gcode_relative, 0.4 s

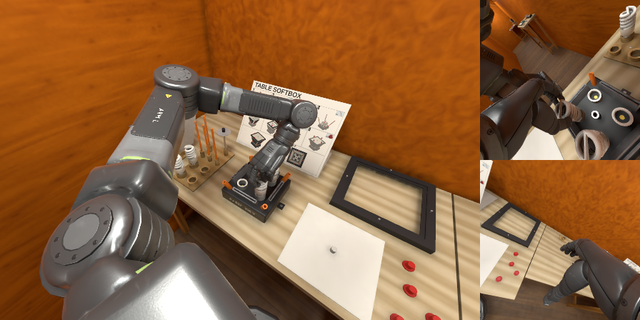R 392 -258 1212, 0 0 -100, 100 0 0, 96, tips 15 -12 123, 21 106 124, 4 106 125, -13 107 122, -28 104 102. L 370 297 949, 0 -1 -100, 99 -12 0, 34, tips 20 -20 125, 23 -70 125, 5 -68 125, -10 -43 56, -22 -42 51. Base. Head 46 42. Camera 66 59 1396, 48 54 -69, 72 -69 -3

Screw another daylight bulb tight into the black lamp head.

T1 G91 G1 X-0.1 Y1.3 Z0.3
T2 G91 G1 X0.2 Y1.4 Z-0.1 A0.1 B-0.3 C0.9 S39.6
T2 M100 (thumb) 4.9 11.6 1.8
T2 M100 (index) 0.1 -7.4 1.1
T2 M100 (middle) -0.9 -6.5 1.6
